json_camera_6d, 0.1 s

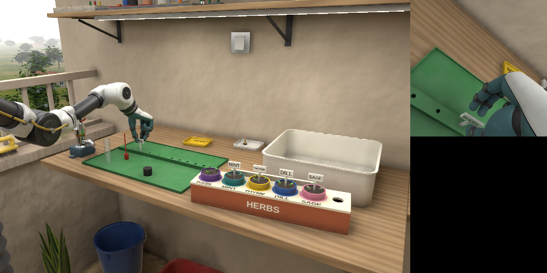R -256 5 1286, 1 95 31, 53 -27 81, 19, tips 15 30 125, 24 64 125, 7 63 126, -10 40 66, -22 39 60. Base. Camera 479, -1 -95 -31
{"arm": {"position": [-0.256, 0.005, 1.286], "rotation": [-0.849, -0.158, 0.504, 0.528, -0.270, 0.805], "gripper": 0.019, "thumb": [0.015, 0.030, 0.125], "index": [0.024, 0.064, 0.125], "middle": [0.007, 0.063, 0.126], "ring": [-0.010, 0.040, 0.066], "little": [-0.022, 0.039, 0.060]}, "base": [0.000, 0.000, 0.000]}

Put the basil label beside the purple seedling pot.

{"arm": {"position": [-0.256, 0.010, 1.289], "rotation": [-0.849, -0.158, 0.504, 0.528, -0.270, 0.805], "gripper": 0.007, "thumb": [0.015, 0.036, 0.125], "index": [0.024, 0.058, 0.126], "middle": [0.007, 0.058, 0.126], "ring": [-0.010, 0.040, 0.065], "little": [-0.021, 0.039, 0.059]}, "base": [0.000, 0.000, 0.000]}
